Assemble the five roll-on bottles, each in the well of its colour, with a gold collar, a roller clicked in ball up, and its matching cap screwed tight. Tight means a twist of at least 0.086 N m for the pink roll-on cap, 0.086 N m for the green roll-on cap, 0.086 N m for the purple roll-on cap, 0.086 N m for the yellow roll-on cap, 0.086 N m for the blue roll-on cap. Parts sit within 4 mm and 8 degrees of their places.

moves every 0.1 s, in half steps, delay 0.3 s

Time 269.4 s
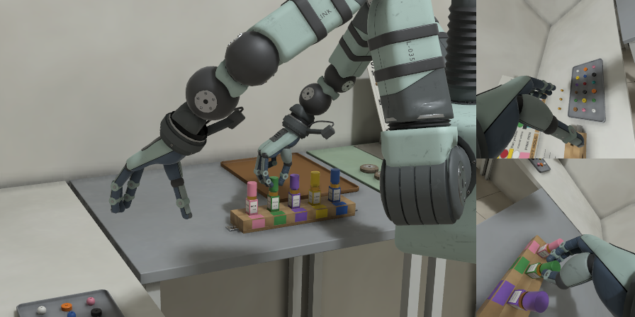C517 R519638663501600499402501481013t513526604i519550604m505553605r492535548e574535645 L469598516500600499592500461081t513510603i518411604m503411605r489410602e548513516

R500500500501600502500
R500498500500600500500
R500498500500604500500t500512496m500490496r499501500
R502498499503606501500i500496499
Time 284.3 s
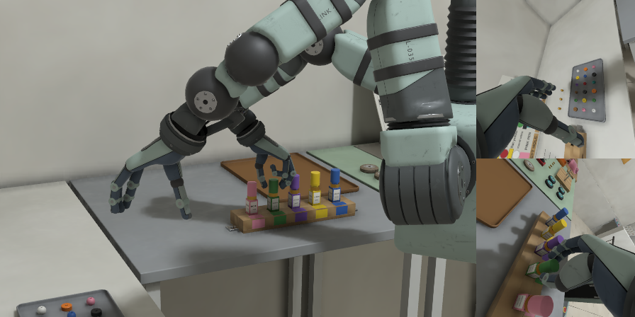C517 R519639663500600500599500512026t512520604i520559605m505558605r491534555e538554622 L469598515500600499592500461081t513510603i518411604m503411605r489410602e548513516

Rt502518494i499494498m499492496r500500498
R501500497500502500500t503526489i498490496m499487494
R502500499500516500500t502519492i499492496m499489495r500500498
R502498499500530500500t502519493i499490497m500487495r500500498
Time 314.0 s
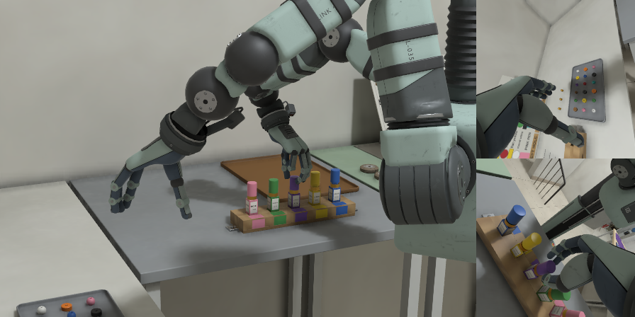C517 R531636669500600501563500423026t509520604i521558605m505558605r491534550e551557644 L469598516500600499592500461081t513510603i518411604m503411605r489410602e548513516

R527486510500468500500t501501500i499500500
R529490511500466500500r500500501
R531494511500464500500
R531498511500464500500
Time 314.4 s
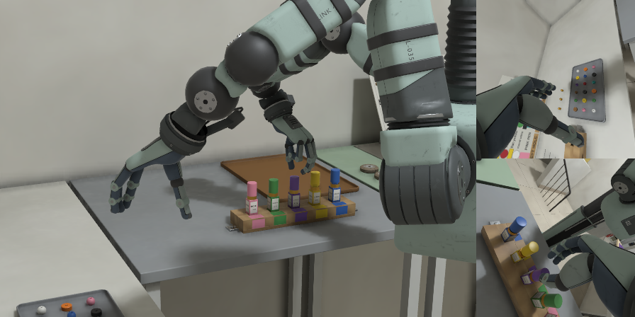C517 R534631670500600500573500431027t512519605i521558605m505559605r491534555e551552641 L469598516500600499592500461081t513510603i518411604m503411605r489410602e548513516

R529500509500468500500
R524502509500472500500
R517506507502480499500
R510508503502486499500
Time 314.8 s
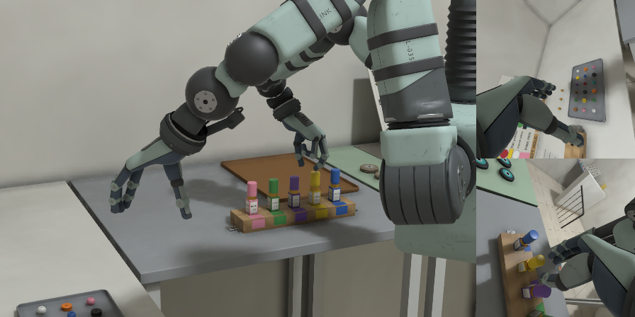C517 R540630673500600500588500452026t512520604i520558605m505559605r491534555e552547638 L469598516500600499592500461081t513510603i518411604m503411605r489410602e548513516

R504506501500474500500
R504502499500454500500
R503498497500426500500
R501496496501402502500e496456440
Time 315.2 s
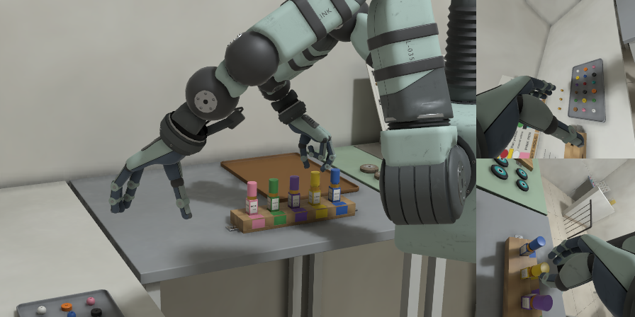C517 R543632674500600500594500466026t512520604i520558605m505559605r491534555e552545637 L469598516500600499592500461081t513510603i518411604m503411605r489410602e548513516

R501496497503390501500
R501496497502388499500
R502498499502388499500
R500498500500390500500
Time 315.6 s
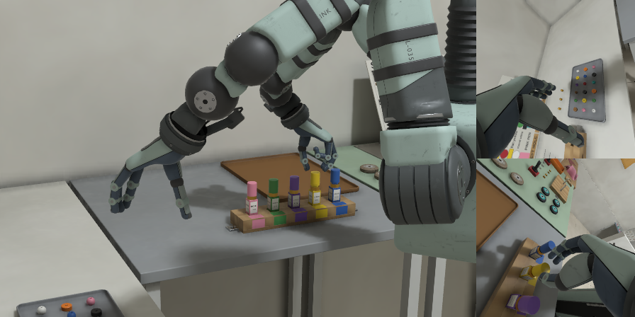C517 R543632674499600500597501524026t512520604i520558605m505559605r491534555e552539629 L469598516500600499592500461081t513510603i518411604m503411605r489410602e548513516

R502498499500390500500
R503498501500388500500
R502498499501388502500
R500500500501388502500e578474549
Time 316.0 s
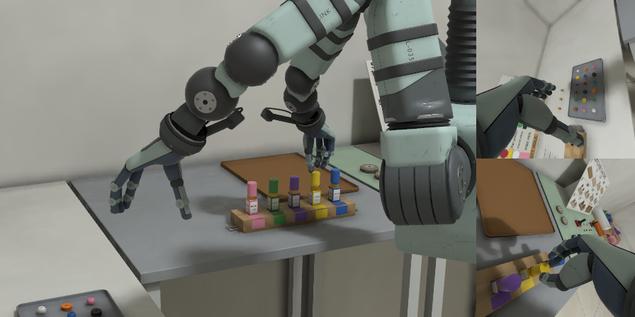C517 R543632674500600499549501587026t512520604i520558605m505559605r491534555e556529618 L469598515500600499592500461081t513510603i518411604m503411605r489410602e548513516

R501500502500394500500e566484545
R503500501502398499500e549494538
R503498501502398499500e531506540
R500498500500396500500e532518557
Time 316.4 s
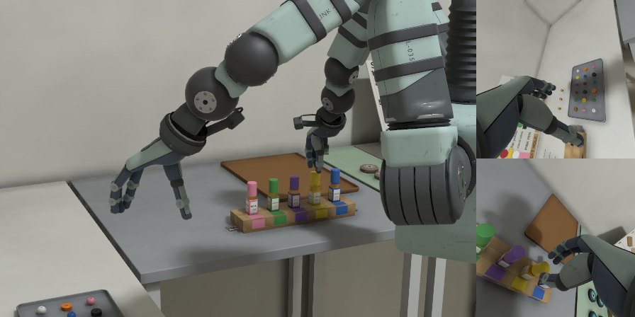C517 R543632673500600499472501596026t512520604i520558605m505559605r491534555e569522623 L469598515500600499592500461081t513510603i518411604m503411605r489410602e548513516

R501498502500392500500
R503498501500388500500
R503500501500388500500
R502500499500388500500
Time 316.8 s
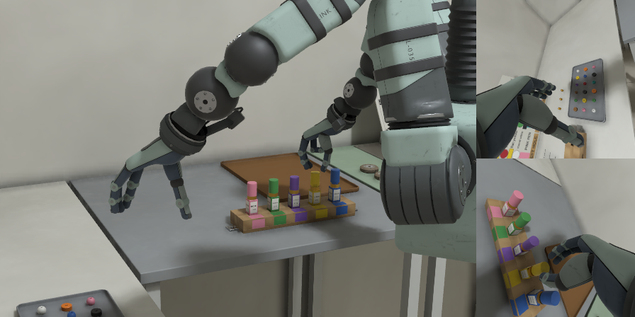C517 R543632673501600499414501551026t512520604i520558605m505559605r491534555e578523631 L469598515500600499592500461081t513510603i518411604m503411605r489410602e548513516

R501500497500386500500
R501498497500386500500
R501498497499388498500
R503498497499390498500
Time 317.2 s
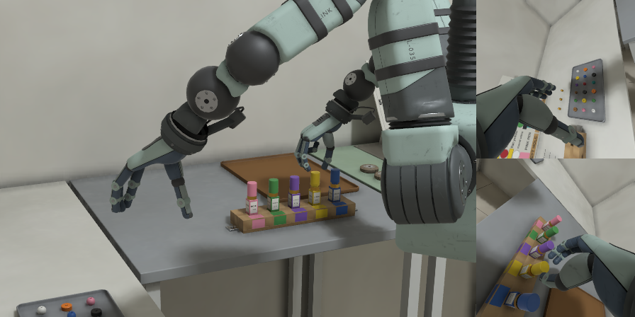C517 R543632674501600500404501473026t512520604i520558605m505559605r491534555e585530645 L469598516500600499592500461081t513510603i518411604m503411605r489410602e548513516

R503498497500388500500
R503500497500388500500
R501500496499390498500
R501498496499390498500
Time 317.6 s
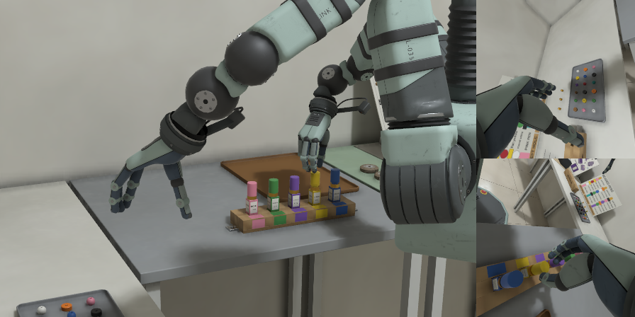C517 R543632674500600501454501411026t512520604i520558605m505559605r491534555e580541653 L469598516500600499592500461081t513510603i518411604m503411605r489410602e548513516

R501498497502398499500e440524480
R503498497502416499500e440506466
R502496495499444498500
R502498495500474500500
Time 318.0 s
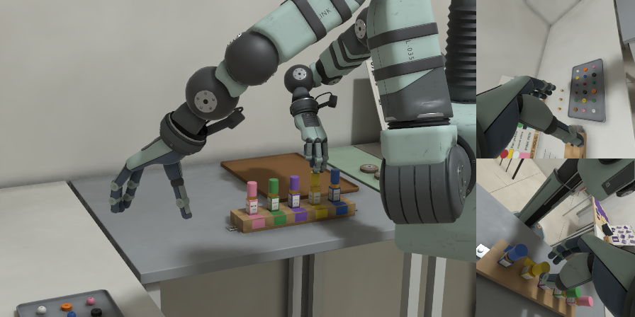C517 R543632674500600500533500406026t512520604i520558605m505559605r491534555e570552656 L469598516500600499592500461081t513510603i518411604m503411605r489410602e548513516

R503500497500494500500
hold
hold
R501512497500498500500e489500493
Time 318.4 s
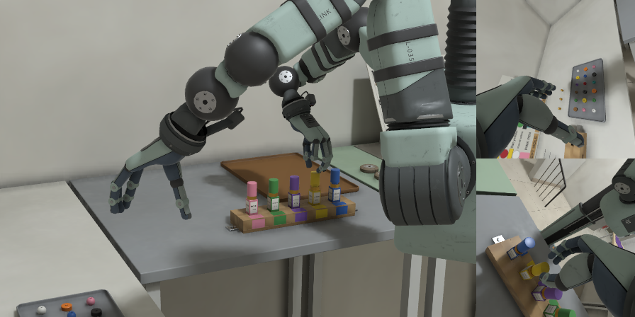C517 R543632674500600501563501422026t512520604i520558605m505559605r491534555e561553650 L469598515500600499592500461081t513510603i518411604m503411605r489410602e548513516

R501526497e481506487
R501528497502498499500e480514492
R501522497t500502500m500498500
R501512497501502502500t500505500i500496500m500495500
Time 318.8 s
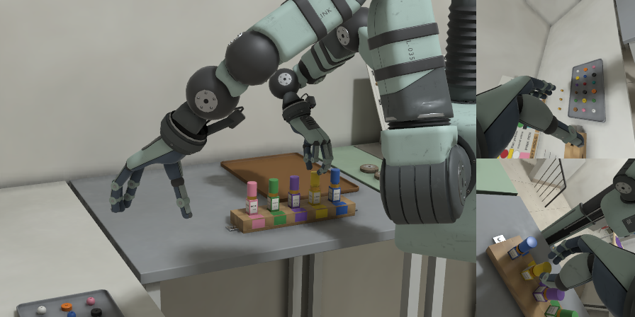C517 R543634674500600500564500423026t512520604i520558605m505559605r491534555e560553650 L469598516500600499592500461081t513510603i518411604m503411605r489410602e548513516

hold
R503498497500502500500t500504500m501495500
R503498497t500504500i500496500m501495500
Rt500499500m500499500
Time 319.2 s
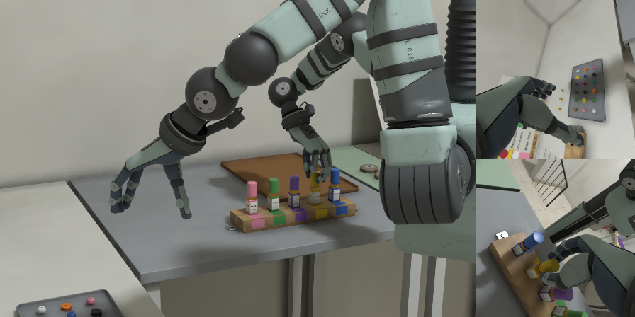C517 R543638674500600500563500423021t513523604i520557605m505556605r491534555e558555649 L469598516500600499592500461081t513510603i518411604m503411605r489410602e548513516

R501500497500504500500i500496500
R501500497500524500500t500506499i500499500m500496499
R504498499501550502500t501513496i499498499m500493497r500500498
R504498499501578502500t501515496i499498499m500493497
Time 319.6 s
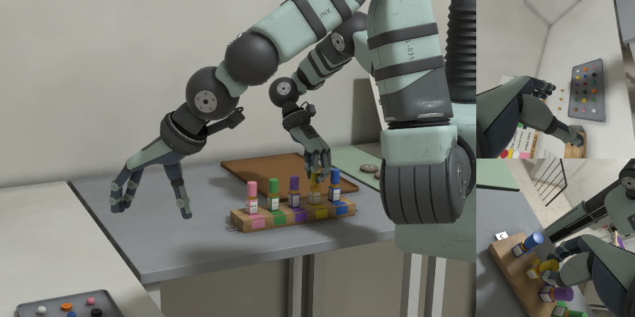C517 R543638674500600500563500422017t513523605i520553605m505554606r491534555e558555649 L469598516500600499592500461081t513510603i518411604m503411605r489410602e548513516

R503498497500598500500t502513496i499496499r500500497
R502498495500606500500m499492497
R501498496500608500500r500500498
R501498496501608502500r500500498
